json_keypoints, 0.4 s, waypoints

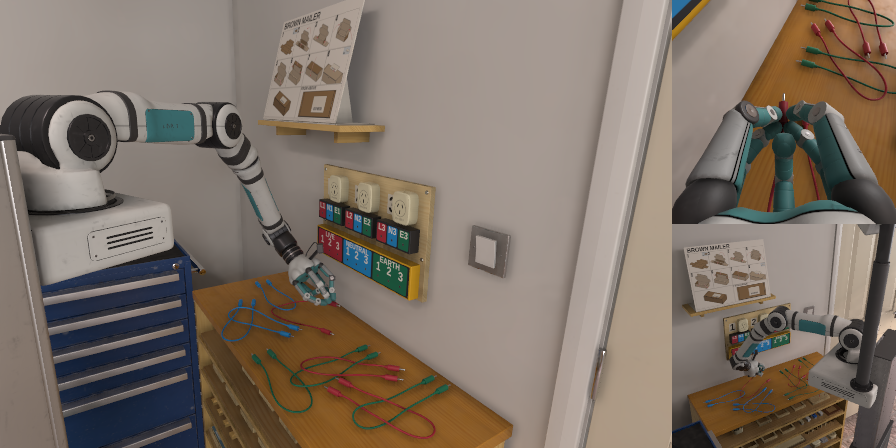R 653 -82 75, -4 -76 -65, -57 55 -60, 15, tips 0 -18 147, 18 -6 147, 4 6 143, 12 -17 94, -9 -5 143. Camera -250 -697 593, 81 53 -26, 55 -84 2
{"arm": {"points": [657.5, 8.7, 153.2, 663.0, -91.7, 85.4, 643.0, -72.4, 64.3], "thumb": [0.0, -18.0, 146.7], "index": [17.7, -6.0, 146.7], "middle": [4.2, 5.8, 142.5], "ring": [12.4, -17.1, 93.6], "little": [-8.8, -4.6, 143.4]}}

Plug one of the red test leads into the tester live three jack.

{"arm": {"points": [637.5, 132.6, 245.8, 675.4, 46.9, 168.7, 644.7, 56.8, 151.3], "index": [17.6, -6.0, 146.7], "middle": [-8.2, -5.6, 130.6], "ring": [12.4, -17.2, 93.7], "little": [2.2, 3.4, 135.3]}}
